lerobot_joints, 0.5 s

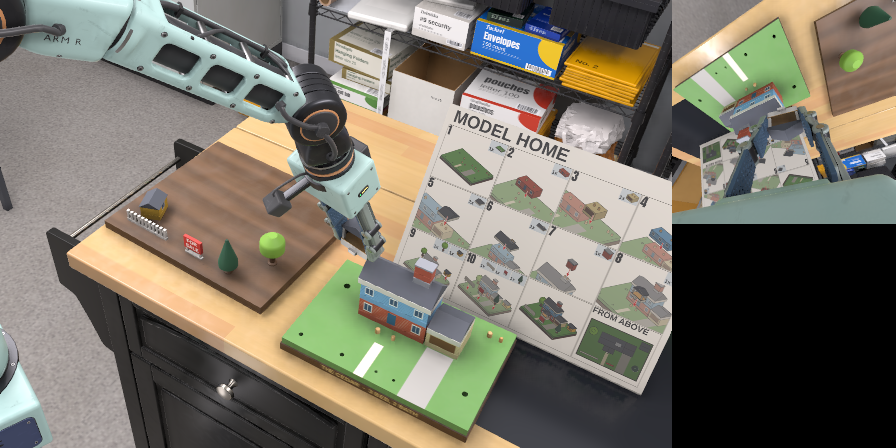R joints 42 18 29 110 1 34 -28, 551 -112 180, 37 7 -93, -19 98 -1, 50. Torso joints 420. Base. Camera 53 -676 865, 47 58 -66, 81 -59 6
{"j1.pos": 42.1, "j2.pos": 18.1, "j3.pos": 29.2, "j4.pos": 109.7, "j5.pos": 1.2, "j6.pos": 34.3, "j7.pos": -27.6, "grip.pos": 36, "t1.pos": 420.2, "forward.pos": 0.0, "left.pos": 0.0, "turn_left.pos": 0.0}

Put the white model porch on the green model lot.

{"j1.pos": 54.1, "j2.pos": 31.4, "j3.pos": 32.8, "j4.pos": 104.8, "j5.pos": 0.1, "j6.pos": 33.2, "j7.pos": -51.3, "grip.pos": 29, "t1.pos": 419.8, "forward.pos": 0.0, "left.pos": -0.1, "turn_left.pos": 0.0}
